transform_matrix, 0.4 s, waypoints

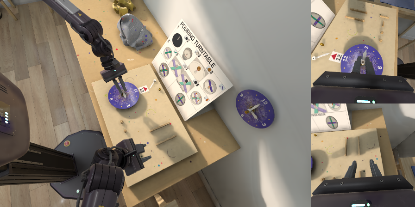R 430 -220 124, 61 1 -79, 2 -100 1, 39. L 447 102 92, 11 -63 -77, -98 -18 0, 13. Base. Camera 390 -301 767, 24 36 -90, 91 -42 7
right matrix: 0.789 0.018 0.615 0.430 0.017 -1.000 0.007 -0.220 0.615 0.005 -0.789 0.124; gripper: 0.039
left matrix: 0.141 -0.983 0.114 0.447 -0.759 -0.181 -0.626 0.102 0.636 0.002 -0.772 0.092; gripper: 0.013
base: 0.000 0.000 0.000

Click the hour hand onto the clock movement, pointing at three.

right matrix: 0.788 0.018 0.615 0.431 0.016 -1.000 0.008 -0.220 0.615 0.004 -0.788 0.124
left matrix: 0.142 -0.983 0.114 0.447 -0.759 -0.182 -0.626 0.101 0.636 0.002 -0.772 0.090; gripper: 0.000
